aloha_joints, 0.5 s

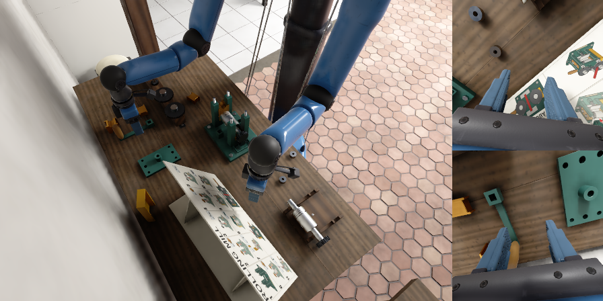R joints 7 22 83 0 -105 18, 566 -274 100, 0 0 -100, 42 91 0, 55. L joints 0 14 98 0 -112 -71, 511 216 115, 0 0 -100, 94 33 0, 53. Torso joints 753. Base. Camera 826 361 880, -41 -34 -85, -62 78 -1
[0.002, 0.240, 1.714, 0.003, -1.950, -1.231, 0.56, 0.119, 0.391, 1.445, 0.000, -1.833, 0.313, 0.58, 0.753, 0.000, 0.000, 0.000]

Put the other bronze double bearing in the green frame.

[0.002, 0.241, 1.712, 0.004, -1.949, -1.230, 0.56, 0.286, 0.518, 1.291, 0.001, -1.805, 0.261, 0.58, 0.753, 0.000, 0.000, 0.000]
